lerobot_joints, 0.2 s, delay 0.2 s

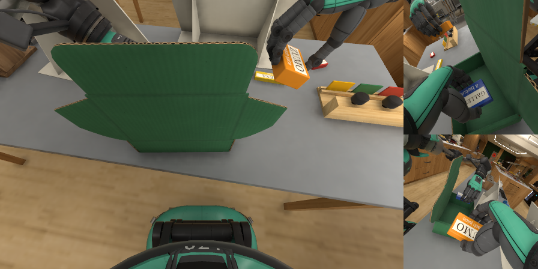R joints 71 63 -36 108 127 -83 -35, 437 -165 208, -21 30 -93, 13 95 27, 45, tips 14 17 125, 21 78 125, 4 78 125, -12 78 122, -28 77 109. L joints 82 60 -59 117 114 -76 -30, 413 107 124, -19 -5 -98, -4 100 -4, 50, tips 15 -14 124, 21 -79 125, 4 -79 125, -12 -79 121, -27 -77 109. Torso joints 140. Base. Head 0 47. Camera 189 0 395, 46 0 -89, 0 -100 0
{"right_j1.pos": 71.0, "right_j2.pos": 63.4, "right_j3.pos": -36.1, "right_j4.pos": 108.4, "right_j5.pos": 127.4, "right_j6.pos": -83.3, "right_j7.pos": -35.2, "right_grip.pos": 47, "right_thumb_x.pos": 14.4, "right_thumb_y.pos": 17.5, "right_thumb_z.pos": 124.5, "right_index_x.pos": 20.7, "right_index_y.pos": 78.0, "right_index_z.pos": 125.2, "right_middle_x.pos": 3.7, "right_middle_y.pos": 77.8, "right_middle_z.pos": 125.3, "right_ring_x.pos": -12.3, "right_ring_y.pos": 77.6, "right_ring_z.pos": 121.5, "right_little_x.pos": -27.5, "right_little_y.pos": 76.9, "right_little_z.pos": 108.9, "left_j1.pos": 81.7, "left_j2.pos": 59.7, "left_j3.pos": -58.9, "left_j4.pos": 117.3, "left_j5.pos": 113.7, "left_j6.pos": -76.3, "left_j7.pos": -30.4, "left_grip.pos": 52, "left_thumb_x.pos": 14.8, "left_thumb_y.pos": -14.4, "left_thumb_z.pos": 124.3, "left_index_x.pos": 20.7, "left_index_y.pos": -79.3, "left_index_z.pos": 125.1, "left_middle_x.pos": 3.9, "left_middle_y.pos": -79.3, "left_middle_z.pos": 125.1, "left_ring_x.pos": -12.1, "left_ring_y.pos": -79.0, "left_ring_z.pos": 121.4, "left_little_x.pos": -27.4, "left_little_y.pos": -76.7, "left_little_z.pos": 109.1, "t1.pos": 139.8, "forward.pos": 0.0, "left.pos": 0.0, "turn_left.pos": 0.0, "pan.pos": 0.1, "tilt.pos": 46.9}

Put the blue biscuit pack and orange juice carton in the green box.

{"right_j1.pos": 71.0, "right_j2.pos": 63.5, "right_j3.pos": -36.0, "right_j4.pos": 108.4, "right_j5.pos": 127.5, "right_j6.pos": -83.3, "right_j7.pos": -35.3, "right_grip.pos": 32, "right_thumb_x.pos": 14.8, "right_thumb_y.pos": 32.4, "right_thumb_z.pos": 121.9, "right_index_x.pos": 20.7, "right_index_y.pos": 71.5, "right_index_z.pos": 125.0, "right_middle_x.pos": 3.8, "right_middle_y.pos": 73.1, "right_middle_z.pos": 124.3, "right_ring_x.pos": -12.6, "right_ring_y.pos": 75.2, "right_ring_z.pos": 121.6, "right_little_x.pos": -27.3, "right_little_y.pos": 76.8, "right_little_z.pos": 109.0, "left_j1.pos": 75.6, "left_j2.pos": 56.3, "left_j3.pos": -65.2, "left_j4.pos": 117.5, "left_j5.pos": 103.2, "left_j6.pos": -69.5, "left_j7.pos": -31.9, "left_grip.pos": 36, "left_thumb_x.pos": 14.7, "left_thumb_y.pos": -29.4, "left_thumb_z.pos": 122.3, "left_index_x.pos": 20.7, "left_index_y.pos": -71.6, "left_index_z.pos": 124.3, "left_middle_x.pos": 4.0, "left_middle_y.pos": -74.7, "left_middle_z.pos": 124.3, "left_ring_x.pos": -12.6, "left_ring_y.pos": -77.0, "left_ring_z.pos": 121.3, "left_little_x.pos": -27.4, "left_little_y.pos": -76.0, "left_little_z.pos": 109.1, "t1.pos": 139.8, "forward.pos": -0.1, "left.pos": 0.0, "turn_left.pos": 0.0, "pan.pos": 0.2, "tilt.pos": 46.9}
